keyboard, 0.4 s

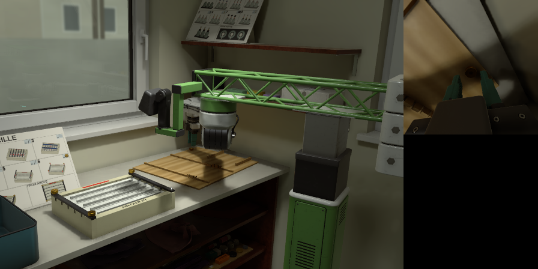R -36 621 2268, -3 100 6, -39 -7 92, 36. Base. Camera 678, 1 25 97, 100 -3 0

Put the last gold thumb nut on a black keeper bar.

> a2 f10
